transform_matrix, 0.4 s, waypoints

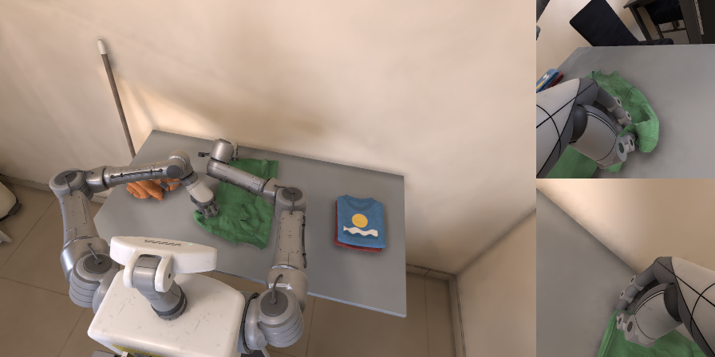R 770 101 14, 4 0 -100, 100 7 4, 0, tips 19 48 129, 24 63 133, 7 66 133, -11 68 132. L 499 119 14, -2 -3 -100, 47 88 -3, 1, tips 19 -48 129, 24 -64 133, 7 -66 133, -11 -68 132. Base. Camera -125 -241 1104, 61 11 -79, 19 -98 1
right matrix: -0.069 0.997 0.038 0.770 0.998 0.069 0.002 0.101 0.000 0.038 -0.999 0.014; gripper: 0.000; thumb: 0.019 0.048 0.129; index: 0.024 0.063 0.133; middle: 0.007 0.066 0.133; ring: -0.011 0.068 0.132
left matrix: -0.882 0.470 -0.017 0.499 0.471 0.882 -0.031 0.119 0.000 -0.035 -0.999 0.014; gripper: 0.001; thumb: 0.019 -0.048 0.129; index: 0.024 -0.064 0.133; middle: 0.007 -0.066 0.133; ring: -0.011 -0.068 0.132
base: 0.000 0.000 0.000

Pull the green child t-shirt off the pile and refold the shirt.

right matrix: -0.068 0.997 0.036 0.767 0.998 0.068 0.002 0.101 0.000 0.036 -0.999 0.010; thumb: 0.018 0.056 0.127; index: 0.023 0.054 0.131; middle: 0.007 0.062 0.133; ring: -0.011 0.063 0.132
left matrix: -0.882 0.471 -0.016 0.498 0.471 0.882 -0.031 0.115 0.000 -0.035 -0.999 0.012; gripper: 0.000; thumb: 0.018 -0.056 0.126; index: 0.023 -0.053 0.131; middle: 0.006 -0.061 0.133; ring: -0.011 -0.062 0.132
